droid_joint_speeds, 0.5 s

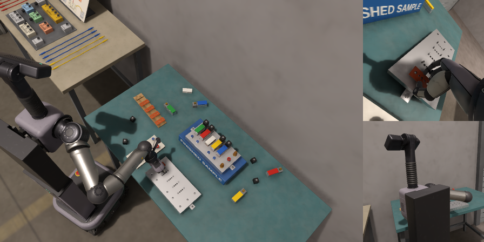R joints 110 129 61 124 -135 -87 109, 230 -498 885, 17 15 -97, -28 -94 -19, 12, tips 14 22 91, 14 55 92, 5 37 53, -8 36 47. Torso joints 799. Base. Camera -221 -848 2323, 45 24 -86, 52 -85 4

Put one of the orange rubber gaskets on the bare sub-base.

[0.00, 0.00, -0.02, -0.01, -0.01, 0.02, 0.01, 1.00, 0.000, -0.004, 0.004, -0.001, 0.005, 0.002, 0.000, 0.000, 0.000, 0.000, 0.000, 0.000, 0.000, 0.000, 0.000, 0.000]
